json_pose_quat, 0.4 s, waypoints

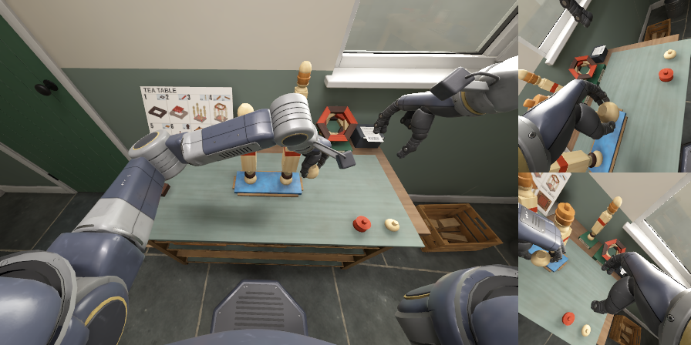R 424 -295 371, 0 0 -100, 99 15 0, 67, tips 15 6 124, 24 88 126, 6 88 125, -10 40 66, -22 39 60. L 430 -138 256, 1 -1 -100, -71 70 -1, 38, tips 15 -19 124, 24 -73 125, 7 -72 125, -10 -43 56, -22 -42 51. Base. Camera 109 0 636, 62 2 -78, 3 -100 0
{"right": {"position": [0.424, -0.295, 0.371], "rotation": [0.002, 0.652, 0.758, -0.001], "gripper": 0.067, "thumb": [0.015, 0.006, 0.124], "index": [0.024, 0.088, 0.126], "middle": [0.006, 0.088, 0.125], "ring": [-0.010, 0.040, 0.066], "little": [-0.022, 0.039, 0.060]}, "left": {"position": [0.430, -0.138, 0.256], "rotation": [0.001, -0.385, 0.923, -0.005], "gripper": 0.038, "thumb": [0.015, -0.019, 0.124], "index": [0.024, -0.073, 0.125], "middle": [0.007, -0.072, 0.125], "ring": [-0.010, -0.043, 0.056], "little": [-0.022, -0.042, 0.051]}, "base": [0.000, 0.000, 0.000]}

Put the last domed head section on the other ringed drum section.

{"right": {"position": [0.425, -0.296, 0.372], "rotation": [0.001, 0.651, 0.759, 0.000], "thumb": [0.015, 0.005, 0.124], "little": [-0.021, 0.039, 0.059]}, "left": {"position": [0.439, -0.098, 0.346], "rotation": [0.000, -0.385, 0.923, 0.002], "gripper": 0.024, "thumb": [0.017, -0.044, 0.117], "index": [0.022, -0.059, 0.122], "middle": [0.006, -0.060, 0.121], "ring": [-0.010, -0.044, 0.056], "little": [-0.021, -0.041, 0.051]}, "base": [-0.001, 0.000, 0.000]}
